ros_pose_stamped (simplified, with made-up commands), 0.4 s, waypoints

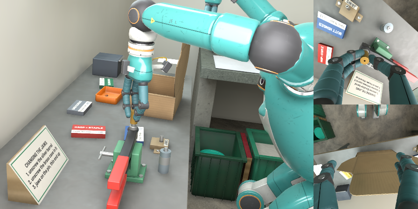R 364 -76 280, 0 0 -100, 0 100 0, 126, tips 0 -75 146, 12 74 147, -12 74 147. L 472 410 134, 1 0 -100, -61 79 0, 7, tips 0 13 144, 12 -11 146, -12 -11 146. Base. Camera 261 1222 480, 18 -92 -35, -97 -23 10
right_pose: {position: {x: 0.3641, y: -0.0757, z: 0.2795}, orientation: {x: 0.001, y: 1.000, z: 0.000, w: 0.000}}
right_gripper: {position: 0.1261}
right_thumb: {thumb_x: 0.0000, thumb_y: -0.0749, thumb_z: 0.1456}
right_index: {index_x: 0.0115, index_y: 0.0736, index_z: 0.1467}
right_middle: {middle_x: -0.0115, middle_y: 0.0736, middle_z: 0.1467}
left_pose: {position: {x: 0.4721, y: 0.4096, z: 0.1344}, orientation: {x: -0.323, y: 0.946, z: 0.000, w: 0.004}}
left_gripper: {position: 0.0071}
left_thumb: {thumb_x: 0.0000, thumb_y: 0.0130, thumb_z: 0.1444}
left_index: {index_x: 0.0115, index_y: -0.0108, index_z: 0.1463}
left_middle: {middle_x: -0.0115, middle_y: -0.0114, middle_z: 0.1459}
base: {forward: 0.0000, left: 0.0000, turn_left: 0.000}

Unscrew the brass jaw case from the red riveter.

right_pose: {position: {x: 0.3643, y: -0.0758, z: 0.2793}, orientation: {x: 0.001, y: 1.000, z: 0.000, w: 0.000}}
left_pose: {position: {x: 0.4716, y: 0.4074, z: 0.1356}, orientation: {x: -0.704, y: 0.710, z: -0.002, w: 0.000}}
left_gripper: {position: 0.0000}
left_thumb: {thumb_x: 0.0000, thumb_y: 0.0000, thumb_z: 0.1384}
left_index: {index_x: 0.0115, index_y: 0.0005, index_z: 0.1422}
left_middle: {middle_x: -0.0115, middle_y: -0.0026, middle_z: 0.1419}
